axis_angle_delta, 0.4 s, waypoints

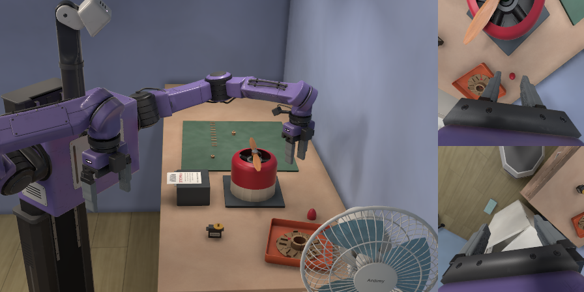R 374 -199 1138, 0 0 -100, 0 100 0, 94. L 507 474 995, -1 0 -100, 30 95 -1, 42. Base. Camera 1163 -920 1803, -50 74 -45, 82 58 3

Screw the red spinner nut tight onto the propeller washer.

right position: 0.0 0.0 0.0; rotation: 0.21 0.98 -0.05 0.1
left position: 8.2 -0.4 -11.4; rotation: 0.01 -0.02 1.00 33.2
base: 0.0 0.0 0.0
